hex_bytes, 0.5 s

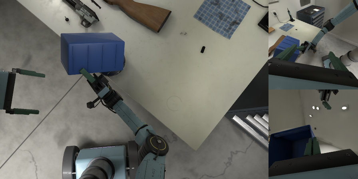R -205 907 198, -53 -70 49, 44 -71 -54, 3. L -313 755 88, 84 54 -5, -19 20 -96, 110. Camera 1134, 0 99 13, 100 0 0

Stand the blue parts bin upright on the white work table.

6F19CA8568CE68A864FF4800800800800800800000
